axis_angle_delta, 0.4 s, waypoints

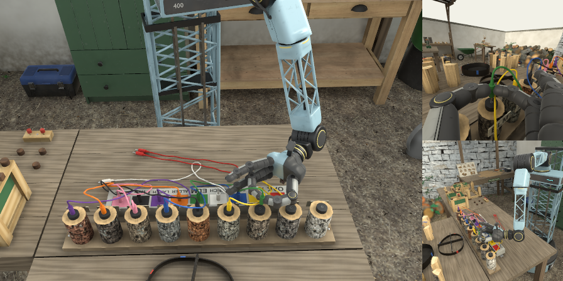R 873 -5 966, 60 -80 -8, -80 -60 0, 3, tips 0 -16 157, 30 95 176, 0 11 160, -30 95 176. Camera 1418 -291 1751, -70 19 -69, 28 96 -1

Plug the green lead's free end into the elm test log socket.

position: 0.2 -0.3 -0.9; rotation: -0.14 0.65 0.75 0.3; gripper: 0.0; thumb: 0.0 2.0 -1.3; index: 0.0 0.0 0.0; middle: 0.0 -3.3 -2.5; ring: 0.0 0.1 0.0
